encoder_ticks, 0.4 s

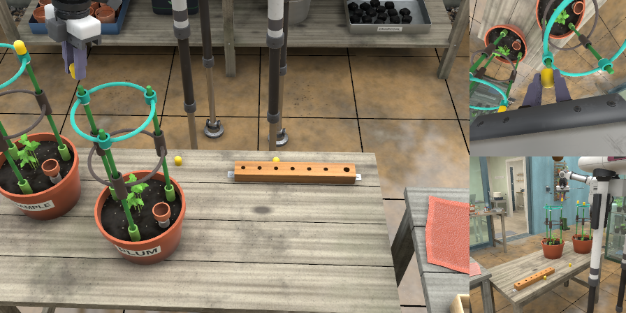R joints 63 109 -75 89 97 -97 59, 785 -158 548, 22 -13 -97, 49 87 0, 21. Torso joints 673. Base. Camera 1510 331 1218, -63 -15 -76, -20 98 -3
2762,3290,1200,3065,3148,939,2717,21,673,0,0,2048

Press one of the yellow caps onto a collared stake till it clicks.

2755,3285,1191,3063,3139,949,2719,10,673,0,0,2048
